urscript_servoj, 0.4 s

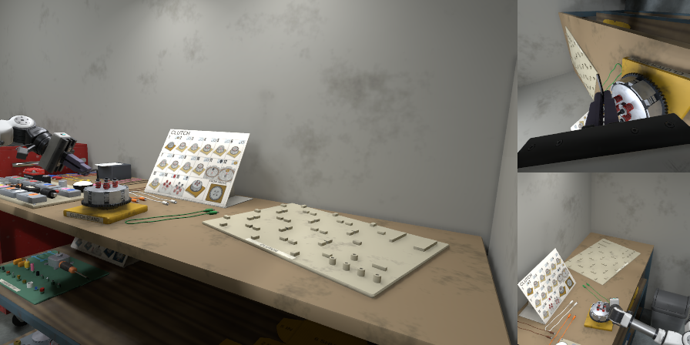R joints -86 67 82 99 58 73 -24, 714 127 148, 28 -82 -50, -17 47 -87, 4. Torso joints 680. Base. Camera 69 -730 299, 90 41 -14, 42 -91 4
servoj([-1.5074, 1.1702, 1.4281, 1.7200, 1.0087, 1.2725, -0.4241])
rq_move(245)
set_torso([0.680])
set_base([0.000, 0.000, 0.0000])

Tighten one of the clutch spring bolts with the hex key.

servoj([-1.5508, 1.1820, 1.4477, 1.8269, 1.0857, 1.1209, -0.5837])
rq_move(254)
set_base([0.000, 0.000, -0.0003])
